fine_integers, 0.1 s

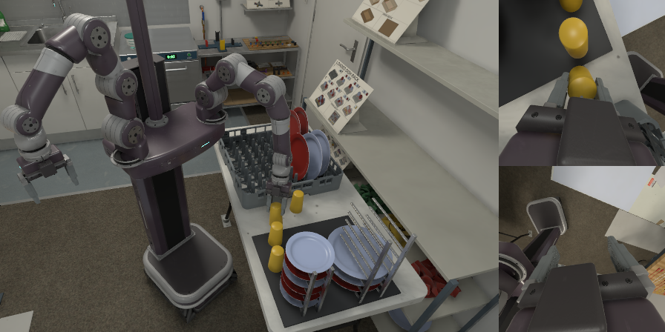R 127 -445 440, 0 -1 -100, 0 -100 1, 94. L 440 186 105, 22 -32 -92, -91 -41 -8, 48. Base. Camera 955 -538 1083, -52 56 -65, 72 70 3
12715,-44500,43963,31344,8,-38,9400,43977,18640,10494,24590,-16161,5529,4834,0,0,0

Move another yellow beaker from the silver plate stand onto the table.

12624,-44643,43912,31358,9,-22,9400,41507,15417,9740,24384,-16424,4162,3840,-7,-8,3
